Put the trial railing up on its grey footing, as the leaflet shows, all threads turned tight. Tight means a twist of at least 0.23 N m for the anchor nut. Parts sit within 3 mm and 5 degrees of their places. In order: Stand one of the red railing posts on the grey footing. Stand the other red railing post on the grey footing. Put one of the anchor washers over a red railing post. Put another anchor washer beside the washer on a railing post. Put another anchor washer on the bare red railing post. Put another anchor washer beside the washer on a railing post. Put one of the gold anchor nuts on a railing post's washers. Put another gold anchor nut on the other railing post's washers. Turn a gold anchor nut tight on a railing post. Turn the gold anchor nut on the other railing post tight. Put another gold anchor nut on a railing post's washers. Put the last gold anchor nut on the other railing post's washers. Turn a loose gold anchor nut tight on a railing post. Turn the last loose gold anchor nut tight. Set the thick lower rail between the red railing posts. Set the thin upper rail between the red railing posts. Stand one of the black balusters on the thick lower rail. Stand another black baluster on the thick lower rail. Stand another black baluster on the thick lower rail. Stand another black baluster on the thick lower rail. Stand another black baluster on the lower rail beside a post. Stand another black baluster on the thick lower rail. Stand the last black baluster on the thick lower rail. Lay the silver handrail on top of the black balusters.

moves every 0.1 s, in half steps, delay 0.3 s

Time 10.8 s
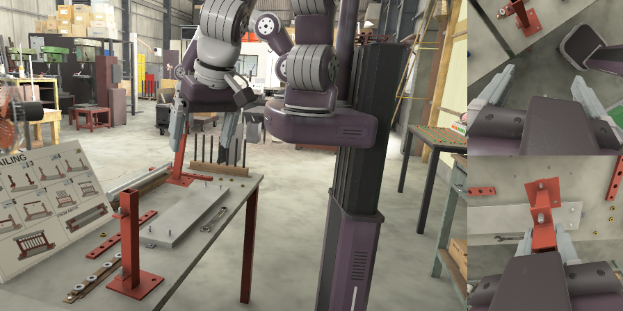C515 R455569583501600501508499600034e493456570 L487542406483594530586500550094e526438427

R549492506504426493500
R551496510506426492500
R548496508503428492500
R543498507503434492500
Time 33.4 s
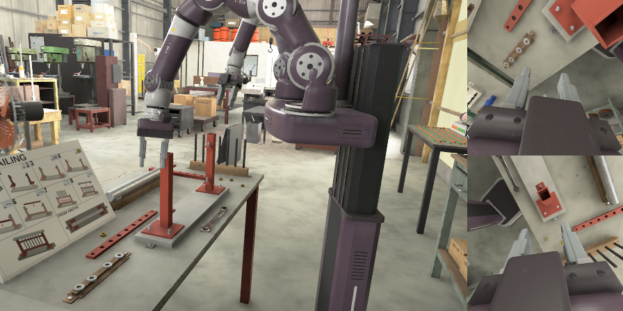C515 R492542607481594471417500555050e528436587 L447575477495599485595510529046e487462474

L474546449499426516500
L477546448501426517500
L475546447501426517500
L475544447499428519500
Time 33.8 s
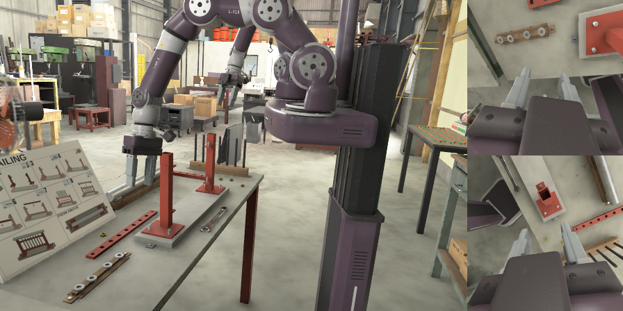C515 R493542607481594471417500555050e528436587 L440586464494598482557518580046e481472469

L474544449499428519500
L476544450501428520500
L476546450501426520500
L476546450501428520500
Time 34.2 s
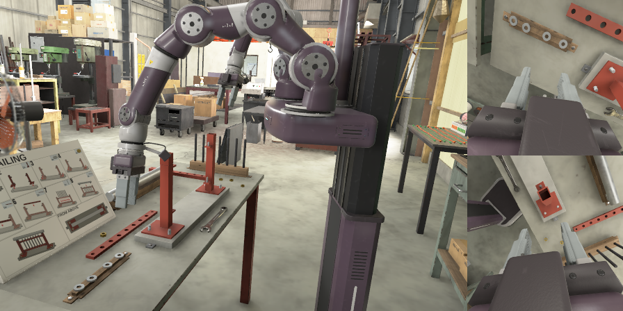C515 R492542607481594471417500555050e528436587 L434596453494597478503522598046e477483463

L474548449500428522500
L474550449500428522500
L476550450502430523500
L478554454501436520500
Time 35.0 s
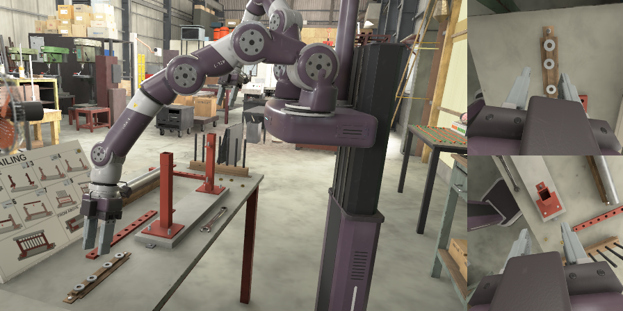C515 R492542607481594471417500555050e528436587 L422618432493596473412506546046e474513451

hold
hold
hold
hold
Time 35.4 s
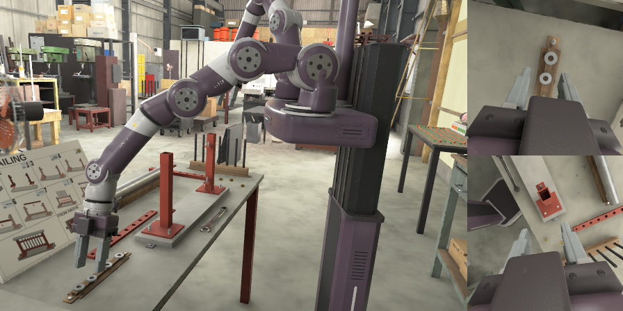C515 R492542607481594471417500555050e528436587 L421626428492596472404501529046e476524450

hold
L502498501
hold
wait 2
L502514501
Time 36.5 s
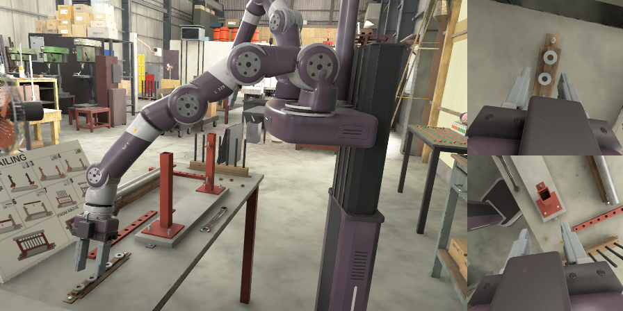C515 R493542607481594471417500555050e528436587 L420630429492596472404500529046e476528450

L503504499
hold
hold
L501498498499500502460
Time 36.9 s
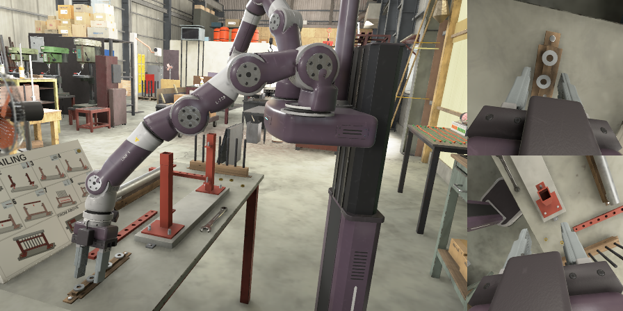C515 R492542607481594471417500555050e528436587 L420633429492596472404500529046e477533450

L501498498499500502460
L503498499500500500474
hold
hold
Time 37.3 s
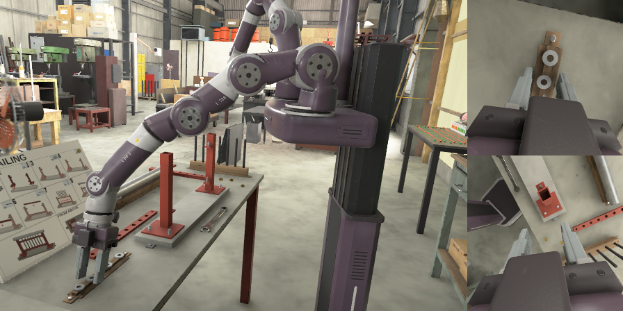C515 R492542607481594471417500555050e528436587 L420634429491596472404500529026e477534450

hold
L503482509501514496500
L507466522502532489500
L514466533505550482500
L518474541507564478500
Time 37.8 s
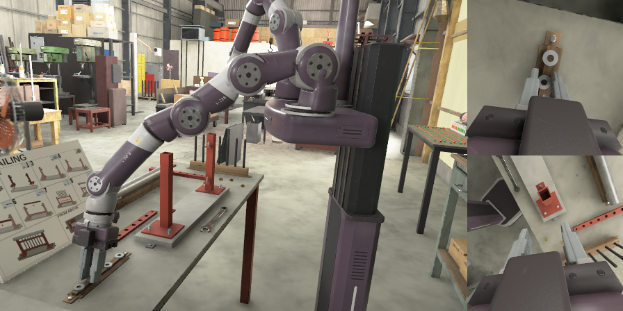C515 R492542607481594471417500555050e528436587 L420634429491596472404500529023e478534450

L519480547508570477500
L518484548507572478500
L518488548509570479500
L518490548511572481500
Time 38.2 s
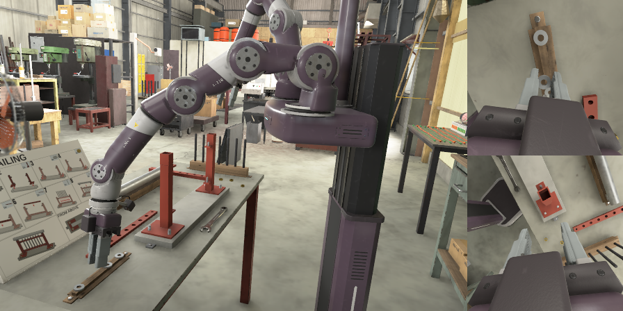C515 R492542607481594471417500555050e528436587 L422628436493597477421509561023e475522452

L519492547511572483500
L518490548512572486500
L518490548512574486500
L517492547513574487500
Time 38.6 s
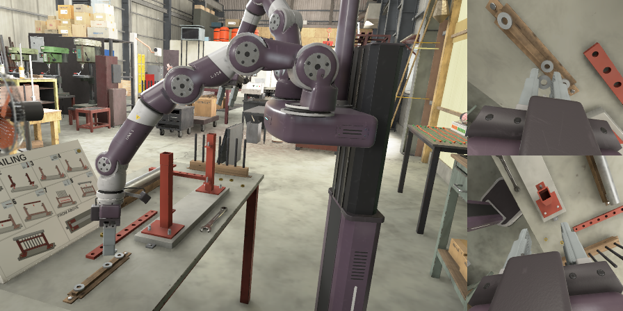C515 R492542607481594471417500555050e528436587 L426625448498599486474513596023e473516456

L517492547515574488500
L518492548516574491500
L519492547514574493500
L519492547516572494500
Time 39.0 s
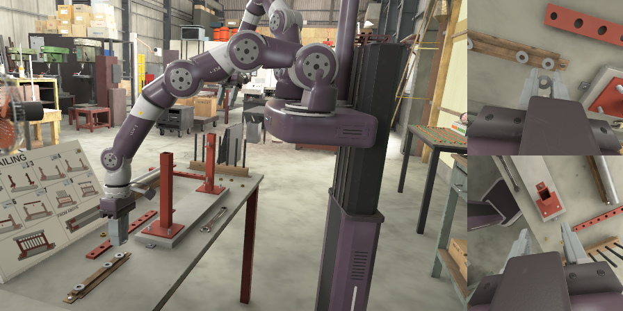C515 R492542607481594471417500555050e528436587 L430623459503600495530504595023e472513460

L517490547518572495500
L517490547518572498500
L519490547520572499500
L518492546519574501500
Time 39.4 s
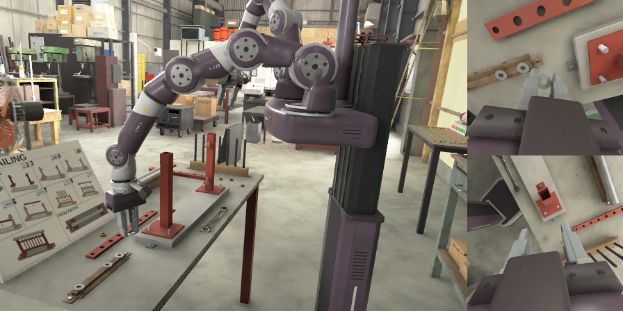C515 R492542607481594471417500555050e528436587 L433622468507600502572494569023e472511464

L517492547519574503500
L518492546522570503500
L518494546524570504500
L516496544522570507500
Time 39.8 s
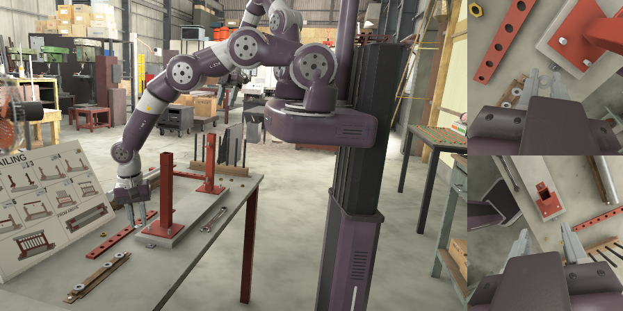C515 R492542607481594471417500555050e528436587 L437620481511599511599487511023e473509467

L515498542521564509500
L513502535517552507500
L512508522514536504500
L506510513509524504500
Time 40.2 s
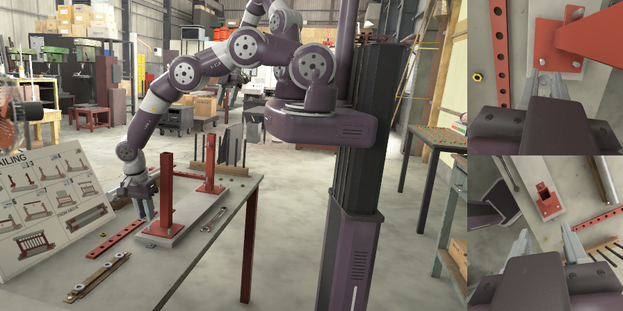C515 R492542607481594471417500555050e528436587 L440619491515597519590494457023e474510471

L504506505
L503500499502502501500
hold
hold
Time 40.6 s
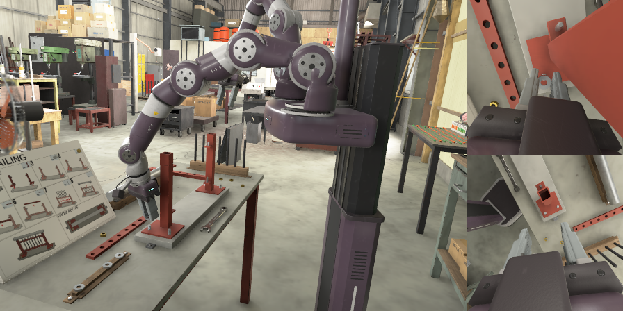C515 R492542607481594471417500555050e528436587 L442621496518596523577501436023e475513473

L501500498
L502504497
L502506497
L502508497
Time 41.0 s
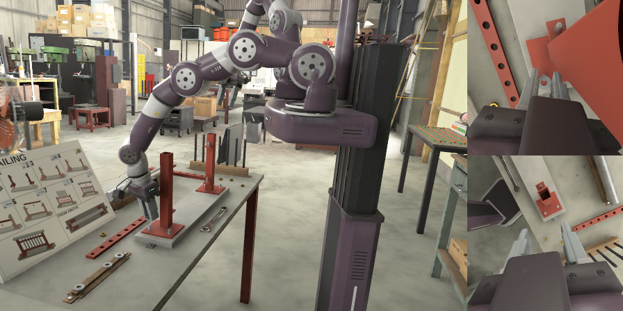C515 R492542607481594471417500555050e528436587 L442621496518596523576502436023e475513473

L502510497
L502510497
L501508498500498500500
L501510498
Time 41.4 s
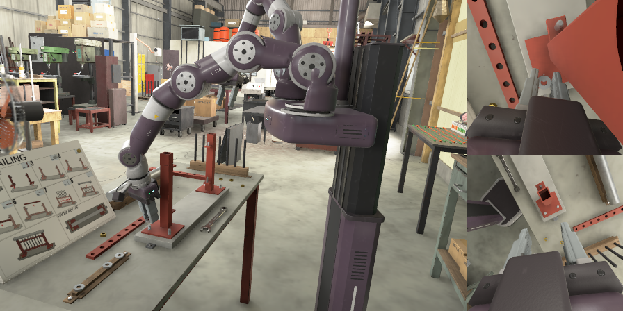C515 R492542607481594471417500555050e528436587 L442623496518596523576501436023e475515473

L502510497500500500500
L504510498
L503508499
L500508500
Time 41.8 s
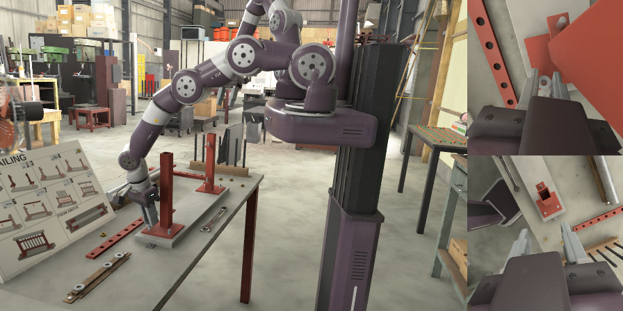C515 R492542607481594471417500555050e528436587 L442626496518596523577501436023e475518473

L501508498
L501510498
L501510498
L504510498
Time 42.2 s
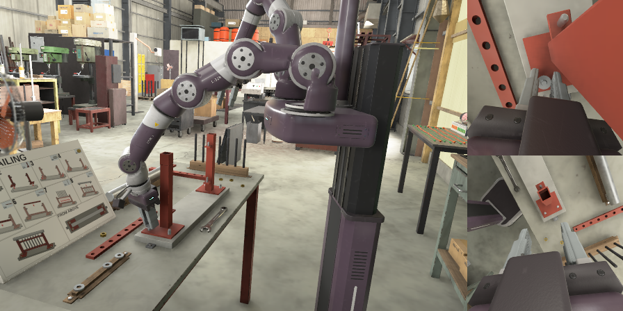C515 R492542607481594471417500555050e528436587 L442628496518596523577501436023e475520473

L501506498
L501498498
hold
hold
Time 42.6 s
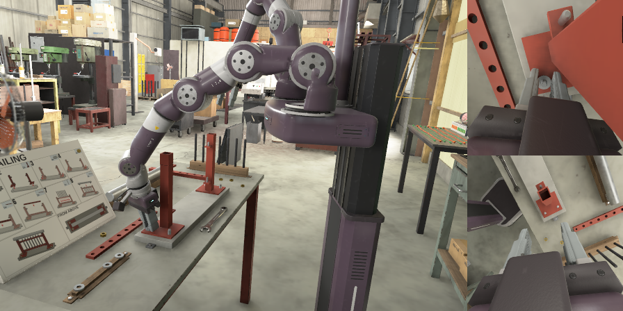C515 R493542607481594471417500555050e528436587 L442630496518596523577501436023e476523472

hold
hold
hold
L501498498500500500510
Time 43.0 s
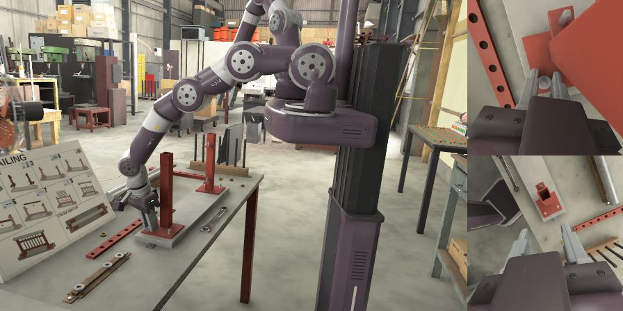C515 R492542607481594471417500555050e528436587 L442630496518596523577501436023e476523472

hold
hold
hold
L499476487496488499500
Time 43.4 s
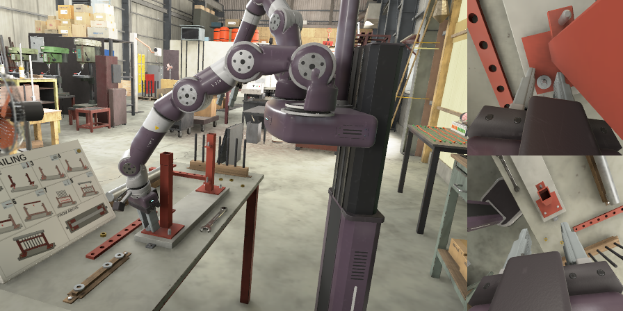C515 R492542607481594471417500555050e528436587 L442630496518596523577501436033e476523472

L493456471489472498513
L488460453484452494500
L483472438482434495500
L481482435481428497500
L481488432478426497500
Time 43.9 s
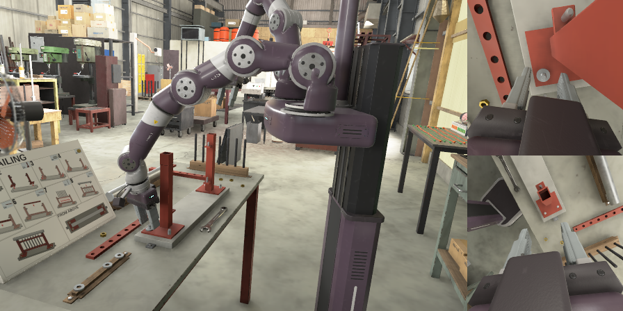C515 R492542607481594471417500555050e528436587 L441626493516596521583498444046e475517472

L481494432479424498500
L480496433483424501500
L481498432484426502500
L479498431485426504500
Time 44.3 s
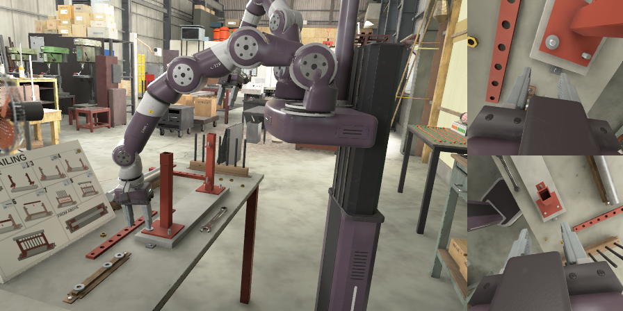C515 R492542607481594471417500555050e528436587 L436622479510599514599491495046e473510466

L481498432486424507500
L481498432487424508500
L481498432490424508500
L481498432491424511500
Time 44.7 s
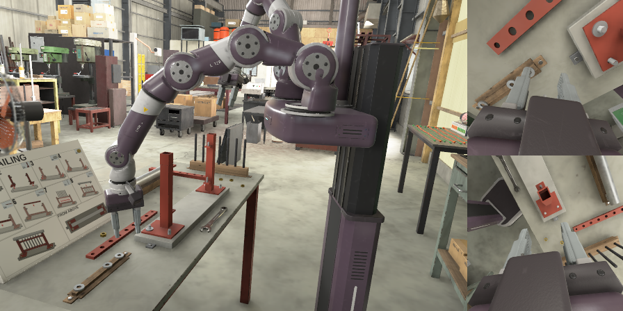C515 R492542607481594471417500555050e528436587 L431621465502600506586495551046e472509459

L481498432492424512500
L480498433493424514500
L481498432494426516500
L481498432496426517500
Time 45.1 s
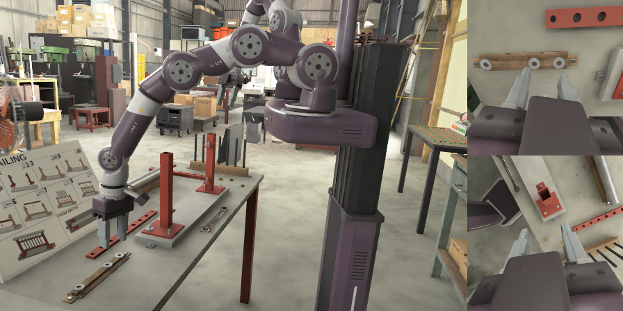C515 R492542607481594471417500555050e528436587 L427621452495600499550503587046e472509453

L480500433497426519500
L480504436498428521500
L482510440501434520500
L486514450502446518500
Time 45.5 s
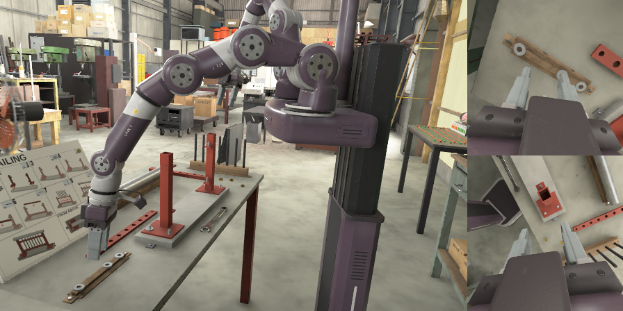C515 R492542607481594471417500555050e528436587 L421621435487599489486509599046e473511447

L490520464501462513500
L494522479499478509500
L499514490499490504500
hold
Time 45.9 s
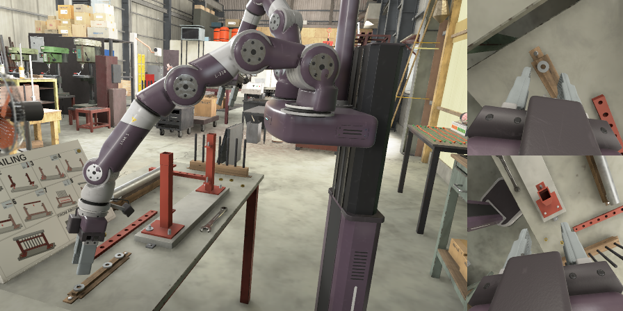C515 R492542607481594471417500555050e528436587 L417623423481596482440503580046e475517442

hold
hold
L497514501499500502500
L494528501
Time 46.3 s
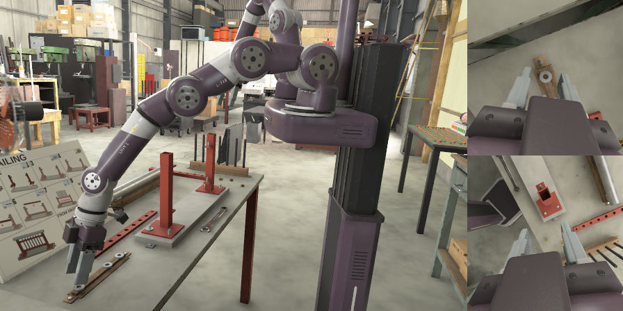C515 R492542607481594471417500555050e528436587 L416626420479596480432500573046e476522441

L499528502501500503500
L499520502
L500512500
L503510499
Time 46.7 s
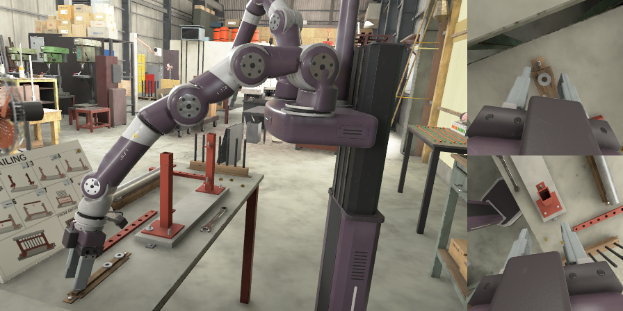C515 R492542607481594471417500555050e528436587 L415630420479596480432500573046e477526442

hold
L503500499
hold
L503498499500500500460
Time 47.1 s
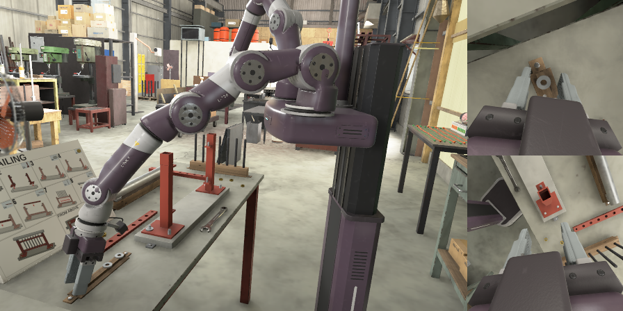C515 R492542607481594471417500555050e528436587 L415634420478595480432499573046e478531442

L503498499500500500460
L502498501500500500469
hold
hold
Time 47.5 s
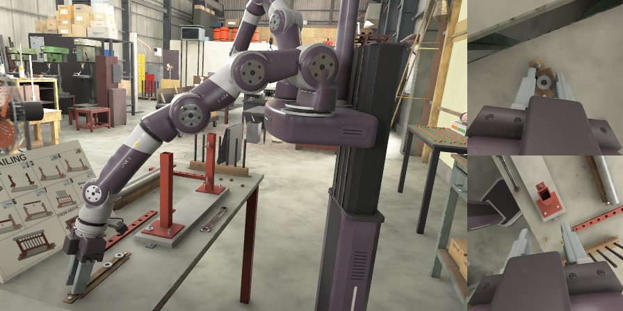C515 R492542607481594471417500555050e528436587 L415634420478595480432499573022e478531442

hold
L513478502
L530456506
L558444514
L584444522
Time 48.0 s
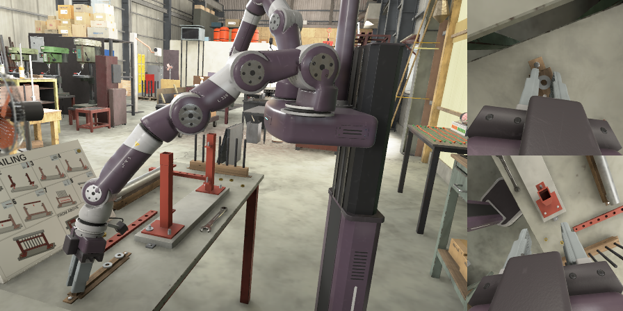C515 R492542607481594471417500555050e528436587 L416633420478595480432500573022e478531442

L585454523
L576466520
L556478513
L535486509
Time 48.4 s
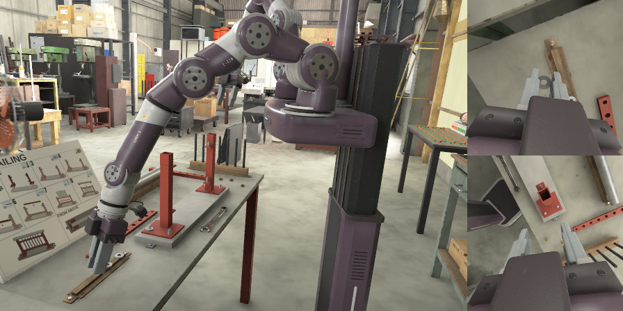C515 R492542607481594471417500555050e528436587 L429622424477595480432499573021e480511443

L518494505
L507498500
hold
hold
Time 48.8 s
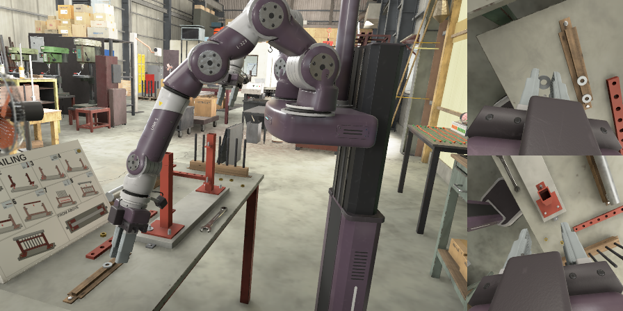C515 R492542607481594471417500555050e528436587 L439617427478595480432499573021e487503445

B500501501
B500509510
B500523525
B499538541
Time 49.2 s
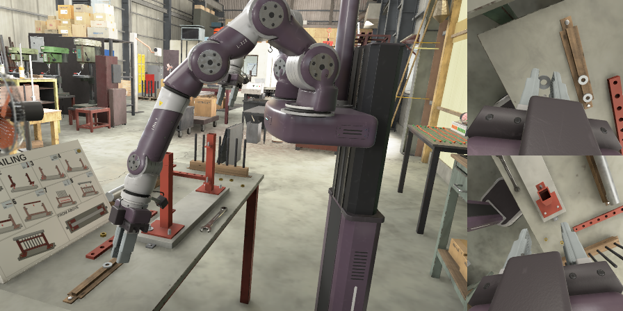C515 R492542607481594471417500555050e528436587 L440617427478596480432499573021e487503445

B499549552
B498553557
B498550555
B499542546
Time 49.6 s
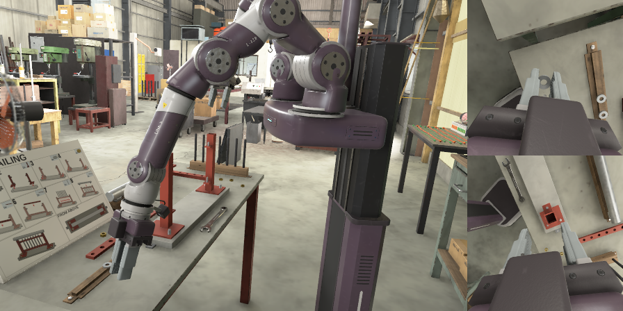C515 R483543588484594469412500547050e522435574 L447617404480595477425500566021e491503430

B500528531
B500513515
hold
hold
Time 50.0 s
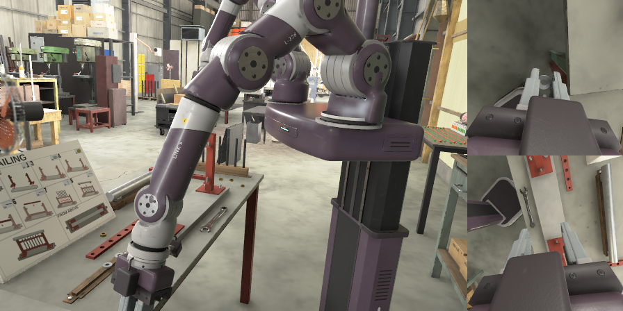C515 R472541552489594468406500533050e512436545 L465618365483596476416499554021e505503398

hold
L503500495500500500500
hold
hold
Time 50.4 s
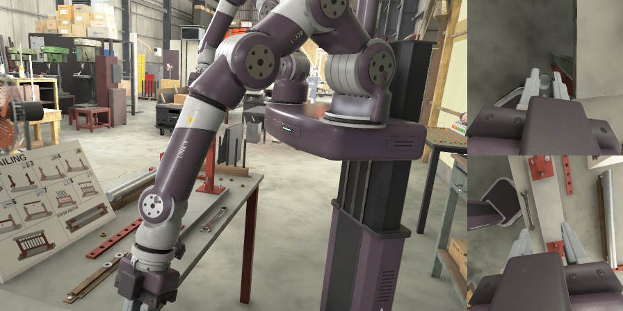C515 R471543552489594467405500532050e510436541 L466617364484595475415500553021e508503393

hold
hold
L493498529501514496500
L481500557503530492500
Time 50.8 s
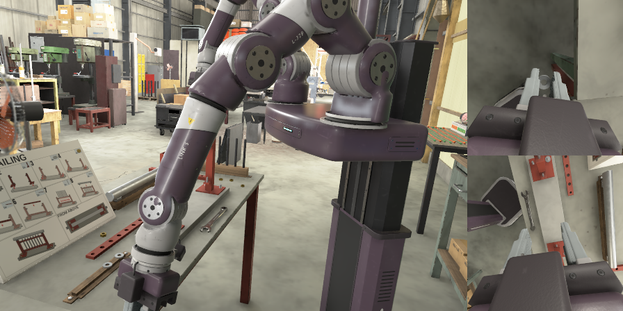C515 R471542550489594467405500532050e511436540 L466617363484595475415500553021e508503393

L471500586504542491500
L464500608505552489500
L461498616508558488500
L462500619509560489500
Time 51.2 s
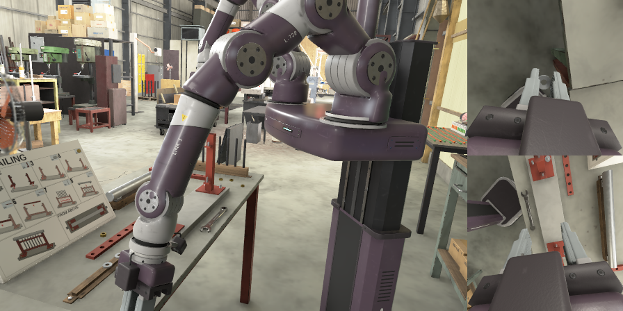C515 R471542551489594467405500532050e511436540 L463617372484596478424503565021e505502396

L461500616508560491500
L464500615507560493500
L470498620508562496500
L477498624508564498500
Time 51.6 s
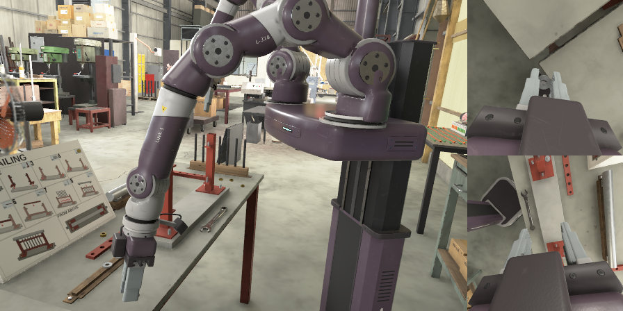C515 R471542551489594467405500532050e511436540 L454618398486598489460505592021e493499407

L488498626510564499500
L497500628510564499500
L506498624509562501500
L514498623509560504500
